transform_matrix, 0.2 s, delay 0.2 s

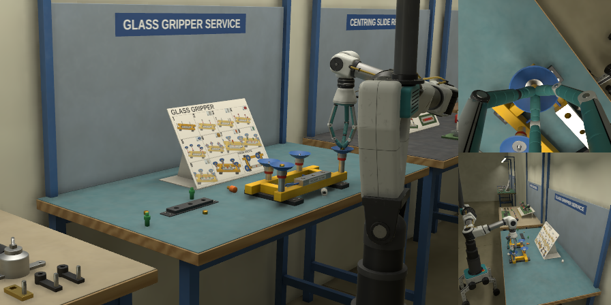R 291 -722 146, 0 0 -100, -4 100 0, 0, tips 0 -4 200, 6 4 200, -5 4 200. Base. Camera -273 1604 618, 39 -90 -21, -92 -40 2
matrix: -0.999 -0.040 -0.002 0.291 -0.040 0.999 0.000 -0.722 0.002 0.000 -1.000 0.146; gripper: 0.000; thumb: 0.000 -0.004 0.200; index: 0.006 0.004 0.200; middle: -0.005 0.004 0.200
base: 0.000 0.000 0.000

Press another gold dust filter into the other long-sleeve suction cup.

matrix: -0.999 -0.040 -0.003 0.289 -0.040 0.999 0.003 -0.721 0.003 0.003 -1.000 0.132; thumb: 0.000 0.005 0.197; index: -0.004 -0.002 0.196; middle: 0.004 -0.002 0.196
